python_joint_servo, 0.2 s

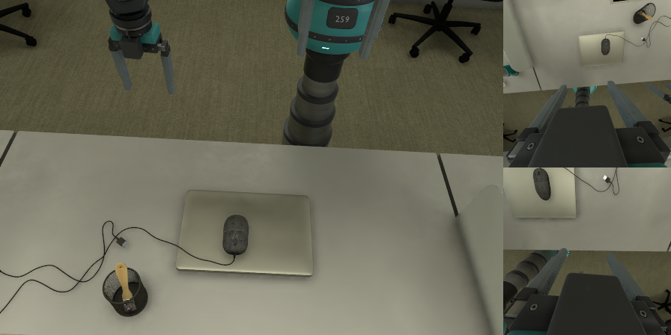R joints -27 82 49 115 94 -113 26, 268 -404 310, 1 3 -100, -9 -100 -3, 80. L joints 143 -12 -127 45 -23 102 -135, 393 -79 520, 0 0 -100, 0 -100 0, 80. Torso joints 264. Camera 880 -196 880, -59 1 -81, -3 100 4
right.servo_j([-0.463, 1.426, 0.863, 2.013, 1.647, -1.968, 0.462])
right.gripper.move(0.080)
left.servo_j([2.492, -0.211, -2.225, 0.778, -0.398, 1.775, -2.354])
left.gripper.move(0.080)
torso.move(0.264)

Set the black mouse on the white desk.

right.servo_j([-0.358, 1.378, 0.720, 2.007, 1.592, -1.943, 0.497])
left.servo_j([2.492, -0.210, -2.225, 0.780, -0.398, 1.774, -2.354])
